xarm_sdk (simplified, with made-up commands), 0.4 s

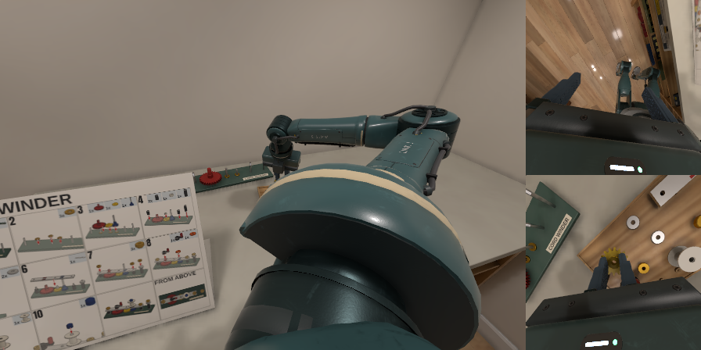R 240 -626 95, 4 -32 -95, -100 -9 -1, 21. L 306 294 339, 0 0 -100, 0 -100 0, 110. Base. Head -66 34. Camera 65 -80 492, 34 -75 -56, -91 -41 0
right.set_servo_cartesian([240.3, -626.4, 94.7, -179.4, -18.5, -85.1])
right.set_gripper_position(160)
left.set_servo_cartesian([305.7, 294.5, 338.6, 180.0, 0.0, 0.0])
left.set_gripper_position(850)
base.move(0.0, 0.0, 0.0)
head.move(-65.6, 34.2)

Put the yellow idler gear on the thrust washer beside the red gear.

right.set_servo_cartesian([337.7, -635.3, 111.6, -179.5, -18.5, -85.0])
right.set_gripper_position(80)
left.set_servo_cartesian([306.1, 294.2, 338.4, 180.0, 0.0, 0.0])
